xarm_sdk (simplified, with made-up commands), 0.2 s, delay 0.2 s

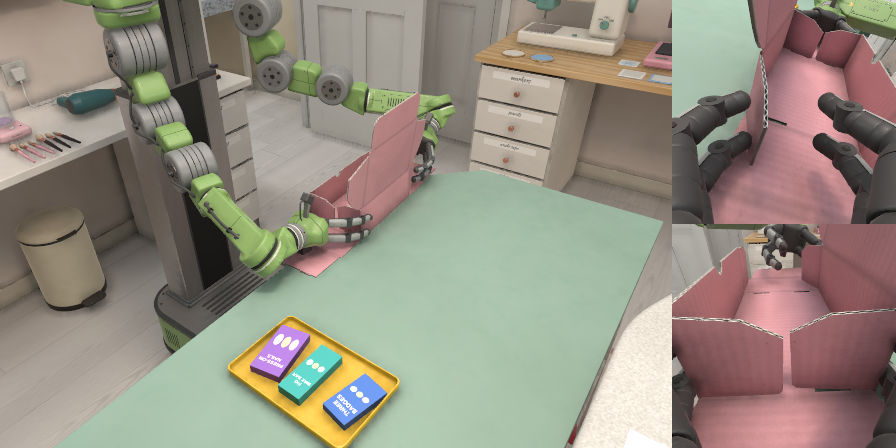R 559 -76 836, -1 99 -17, 100 1 0, 126, tips 18 -76 142, 18 81 141, -18 80 141, -18 -76 144. L 581 175 850, 14 -95 -28, -94 -21 25, 50, tips 19 33 146, 18 -33 147, -18 -34 147, -18 33 147. Base. Camera 1199 -888 1517, -51 64 -57, 79 61 -3
right.set_servo_cartesian([558.5, -76.2, 835.6, 179.0, -80.3, 91.7])
right.set_gripper_position(850)
right.move_thumb(18.5, -75.6, 142.3)
right.move_index(18.4, 80.6, 141.5)
right.move_middle(-18.4, 80.0, 140.7)
right.move_ring(-18.4, -76.4, 143.6)
left.set_servo_cartesian([581.2, 174.9, 849.6, 137.3, -67.9, -37.0])
left.set_gripper_position(339)
left.move_thumb(18.8, 32.9, 146.2)
left.move_index(18.4, -33.3, 146.5)
left.move_middle(-18.4, -34.2, 146.7)
left.move_ring(-18.4, 32.9, 146.7)
base.move(0.0, 0.0, 0.0)

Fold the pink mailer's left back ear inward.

right.set_servo_cartesian([558.8, -76.1, 834.8, 179.1, -80.2, 91.4])
right.set_gripper_position(845)
right.move_thumb(18.5, -66.2, 145.3)
right.move_index(18.4, 61.7, 148.5)
right.move_middle(-18.4, 49.6, 148.7)
right.move_ring(-18.4, -37.0, 151.1)
left.set_servo_cartesian([554.4, 142.8, 844.7, 153.9, -76.4, -58.6])
left.set_gripper_position(338)
left.move_index(18.4, -33.7, 146.5)
left.move_middle(-18.4, -32.6, 146.6)
left.move_ring(-18.4, 34.0, 146.6)
